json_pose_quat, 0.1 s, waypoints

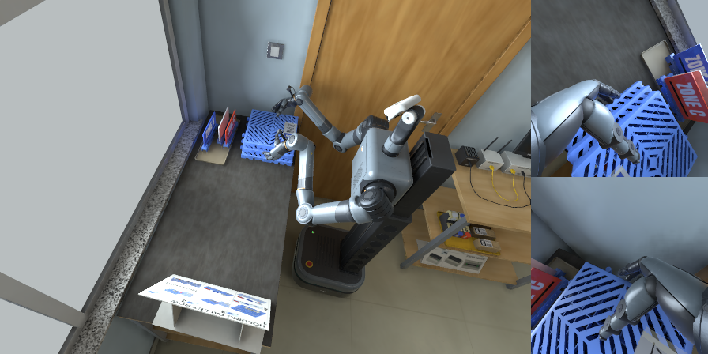R 569 -487 922, 51 51 -70, 31 -86 -40, 96, tips 17 -13 122, 29 106 123, 6 107 125, -18 107 121. L 540 -196 934, 42 -80 -44, -34 -58 74, 96, tips 17 13 122, 29 -106 123, 6 -107 124, -18 -107 121. Base. Camera 430 844 1996, 7 -61 -79, -97 -22 8
{"right": {"position": [0.569, -0.487, 0.922], "rotation": [0.249, -0.917, -0.086, -0.300], "gripper": 0.096, "thumb": [0.017, -0.013, 0.122], "index": [0.029, 0.106, 0.123], "middle": [0.006, 0.107, 0.125], "ring": [-0.018, 0.107, 0.121]}, "left": {"position": [0.540, -0.196, 0.934], "rotation": [0.454, 0.845, -0.053, 0.277], "gripper": 0.096, "thumb": [0.017, 0.013, 0.122], "index": [0.029, -0.106, 0.123], "middle": [0.006, -0.107, 0.124], "ring": [-0.018, -0.107, 0.121]}, "base": [0.000, 0.000, 0.000]}

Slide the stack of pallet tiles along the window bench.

{"right": {"position": [0.566, -0.476, 0.926], "rotation": [0.303, -0.902, -0.093, -0.292], "index": [0.029, 0.106, 0.124]}, "left": {"rotation": [0.452, 0.845, -0.058, 0.282], "index": [0.029, -0.106, 0.124], "ring": [-0.018, -0.106, 0.121]}}
